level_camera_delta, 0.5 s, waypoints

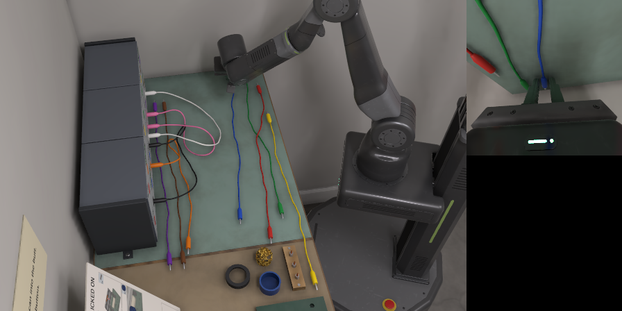R -13 1114 1271, -1 87 50, -100 0 -3, 21. Base. Camera 1130, -1 77 64, 100 1 0

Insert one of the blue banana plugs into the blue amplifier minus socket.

R500500500500499500479 B500500500
